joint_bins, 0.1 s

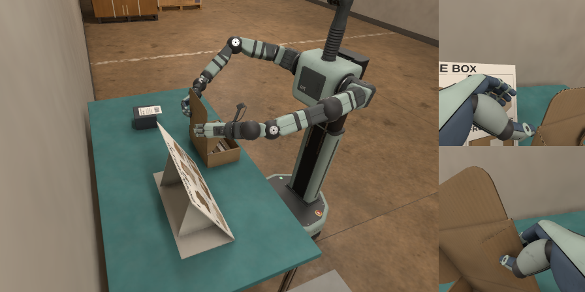R joints 108 41 26 75 -36 -10 10, 661 -196 172, 16 93 -34, 99 -16 1, 2, tips 11 30 103, 14 44 104, 2 44 103, -10 45 102. L joints 101 17 50 45 -17 -31 5, 719 23 251, -7 -88 -47, -99 13 -10, 53, tips 13 -4 104, 18 -70 105, 3 -70 105, -11 -70 102. Torso joints 754. Base. Camera 1152 774 854, -44 -65 -63, -85 53 5

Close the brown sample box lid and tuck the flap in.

127 128 128 128 128 128 128 0 129 130 126 128 126 126 128 127 127 128 127 127 134 120 124 118 133 126 126 161 128 127 128 128 128 128 128 128 128 128 128 128 128 128 128 128
